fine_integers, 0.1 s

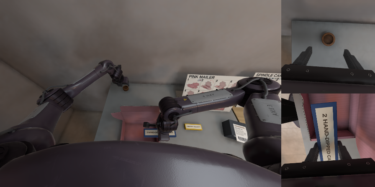R 250 -104 142, 0 -1 -100, 100 5 0, 46. L 627 181 121, 34 -1 -94, -5 -100 0, 85. Base. Camera 128 4 744, 55 3 -83, 5 -100 0
24953,-10350,14231,21602,22778,-90,4606,62676,18079,12112,30892,-715,5436,8456,0,0,0

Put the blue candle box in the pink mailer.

24201,-5261,12881,21637,22834,-38,3327,62647,18106,12109,30899,-722,5431,8456,1,2,1
